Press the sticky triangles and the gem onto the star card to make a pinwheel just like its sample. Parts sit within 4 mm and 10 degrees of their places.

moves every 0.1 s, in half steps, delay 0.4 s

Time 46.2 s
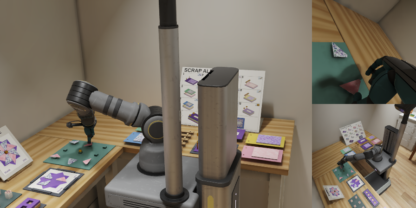C520 R418678632500600500496500600028t513511591i513567591m505537562e436593539

hold
hold
Rt500503500i500497500
Rt501506500i501495500
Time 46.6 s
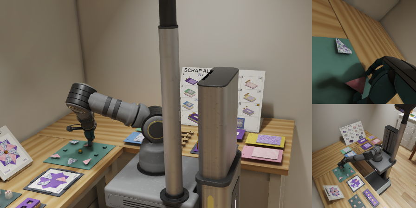C520 R418682632501600500496500600028t513511591i513567591m505537562e435595540

hold
Ri500495500
Ri500495500
Ri501495500
Rt499497500i500499500
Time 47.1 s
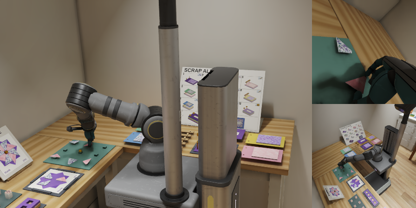C520 R418682632501600500496500600022t514515591i514564591m505537562e435595540

Rt499500499i500498499m500500499
R500498500t500501499m500500497
R497488497t500504499i500496499
R495476489500498500500m500500497
